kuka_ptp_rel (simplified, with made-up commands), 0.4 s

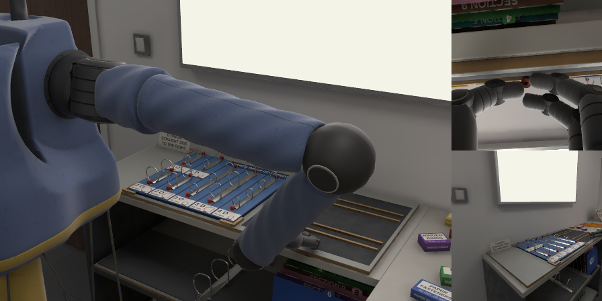R joints 77 94 -147 132 53 -24 -25, 505 -528 812, 91 0 -41, 6 99 13, 2, tips 0 -15 159, 15 13 161, -15 5 158. Torso joints 687. Base. Camera -735 -1113 1599, 77 52 -36, 56 -83 -1

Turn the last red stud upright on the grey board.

GRIP(11.2)
SET_thumb({thumb_x 0.0, thumb_y -7.5, thumb_z 1.3})
SET_index({index_x 0.0, index_y 8.3, index_z 1.2})
SET_middle({middle_x 0.0, middle_y 5.4, middle_z 0.0})
